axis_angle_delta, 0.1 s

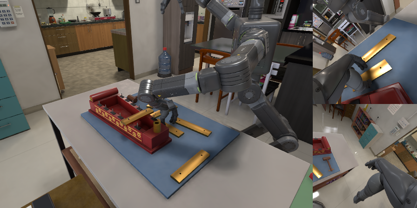R 436 -29 477, 0 0 -100, 100 0 0, 96, tips 15 -12 123, 21 106 124, 4 106 125, -13 107 122, -28 104 102. L 350 440 38, 0 0 -100, 49 87 0, 39, tips 16 -22 124, 23 -75 125, 6 -76 125, -10 -40 65, -21 -39 58. Base. Camera 209 1125 532, 24 -84 -49, -96 -27 -1

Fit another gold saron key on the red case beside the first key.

right position: 0.0 0.0 0.0
left position: 0.0 0.0 -1.2; gripper: 4.6; thumb: 0.0 0.6 0.1; index: 0.0 -0.2 0.0; middle: 0.0 -0.2 0.0; ring: 0.0 0.0 0.1; little: 0.0 0.0 0.2
base: 0.0 0.0 0.0
